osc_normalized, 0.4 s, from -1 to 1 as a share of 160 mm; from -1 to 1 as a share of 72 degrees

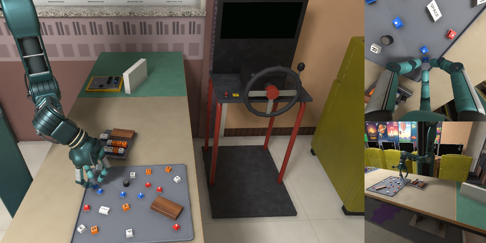R 87 -312 843, 0 0 -100, -87 50 0, 23, tips 0 -20 153, 17 10 152, -17 10 152. Base. Camera -61 -949 1495, 50 64 -58, 79 -62 1

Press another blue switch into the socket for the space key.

[-0.001, 0.011, -0.008, 0.000, 0.000, 0.000, 0.69, 0.000, 0.000, 0.000, 0.000, 0.000, 0.000, 0.000, 0.000, 0.000, 0.000, 0.000, 0.000]
